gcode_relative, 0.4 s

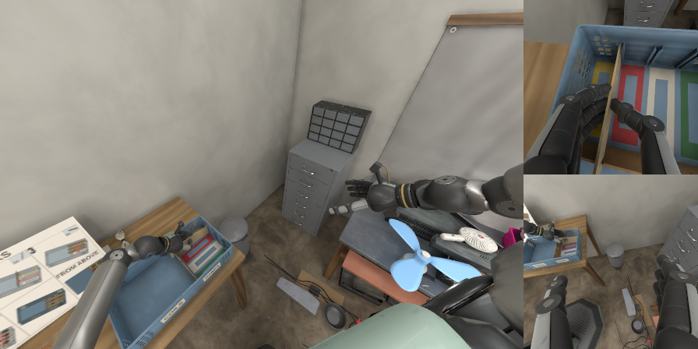R 401 -395 405, 68 38 -62, 43 -90 -8, 126, tips 0 -75 145, 23 74 147, 0 74 147, -23 74 147. L 649 150 60, 44 -41 -80, -79 -59 -14, 0, tips 0 7 143, 23 -8 147, 0 -7 146, -23 -8 145. Base. Camera 133 -30 815, 73 -25 -64, -33 -94 0

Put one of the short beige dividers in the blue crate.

T1 G91 G1 X-0.5 Y0.1 Z0.2
T2 G91 G1 X-1.2 Y-0.4 Z-1.5 A-1.0 B-0.9 C0.0 S0.0
